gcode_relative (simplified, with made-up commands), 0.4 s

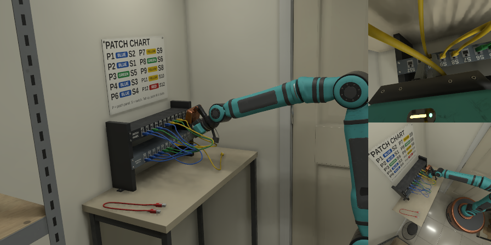R 856 42 118, 78 8 -62, -11 99 0, 13. Camera -175 1374 599, 60 -76 -23, -79 -61 -6

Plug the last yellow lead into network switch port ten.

G91 G1 X7.7 Y1.2 Z-0.6 A0.0 B0.0 C0.0 S0.0
